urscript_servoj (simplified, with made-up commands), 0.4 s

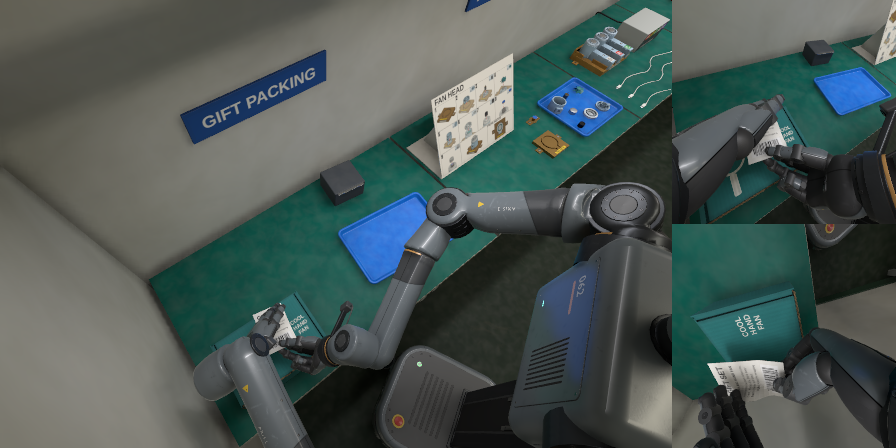R joints 59 13 -92 85 17 -58 -77, 552 163 941, 93 24 -27, -31 16 -94, 0, tips 18 38 123, 24 51 124, 6 50 124, -14 42 57. L joints 35 44 -33 88 86 -81 10, 538 158 987, -62 -26 -75, -71 58 39, 28, tips 58 -103 74, 33 -143 97, 6 -153 102, -22 -144 97. Torso joints 790. Base. Camera 383 272 1838, 21 -45 -87, -89 -46 2
right: servoj([1.0260, 0.2212, -1.6080, 1.4776, 0.3051, -1.0178, -1.3445])
right: rq_move(255)
right: set_thumb([0.018, 0.038, 0.123])
right: set_index([0.024, 0.051, 0.124])
right: set_middle([0.006, 0.050, 0.124])
right: set_ring([-0.014, 0.042, 0.057])
left: servoj([0.6093, 0.7754, -0.5751, 1.5330, 1.5051, -1.4179, 0.1706])
left: rq_move(181)
left: set_thumb([0.058, -0.103, 0.074])
left: set_index([0.033, -0.143, 0.097])
left: set_middle([0.006, -0.153, 0.102])
left: set_ring([-0.022, -0.144, 0.097])
set_torso([0.790])
set_base([0.000, 0.000, 0.0000])

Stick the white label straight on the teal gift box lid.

right: servoj([1.0246, 0.2238, -1.6053, 1.4783, 0.3128, -1.0129, -1.3469])
right: rq_move(254)
right: set_thumb([0.018, 0.046, 0.120])
right: set_index([0.024, 0.045, 0.121])
right: set_middle([0.006, 0.048, 0.123])
right: set_ring([-0.013, 0.042, 0.057])
left: servoj([0.6200, 0.7528, -0.5926, 1.5002, 1.4999, -1.4176, 0.1367])
left: rq_move(180)
left: set_thumb([0.058, -0.104, 0.074])
left: set_index([0.033, -0.142, 0.096])
left: set_middle([0.006, -0.152, 0.102])
left: set_ring([-0.022, -0.144, 0.098])
set_base([0.000, 0.000, -0.0001])
